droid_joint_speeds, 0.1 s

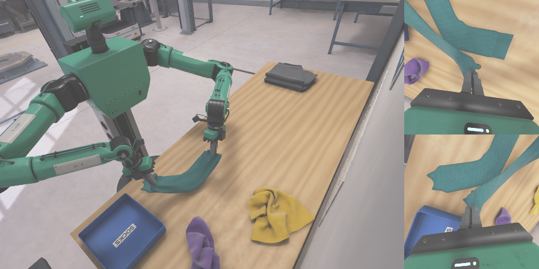R joints 88 57 -101 122 75 -66 117, 518 -212 927, 21 18 -96, 72 64 28, 3. L joints 70 29 -74 93 78 -81 67, 623 62 926, 4 -27 -96, -12 96 -27, 3. Torso joints 649. Base. Camera 1081 -445 1646, -53 52 -67, 76 64 -10

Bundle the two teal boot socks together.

[-0.18, 0.01, -0.06, 0.14, -0.31, 0.11, 0.21, 1.00, -0.18, 0.14, -0.02, 0.20, -0.08, 0.15, 0.04, 0.99, 0.000, 0.000, 0.000, 0.00]
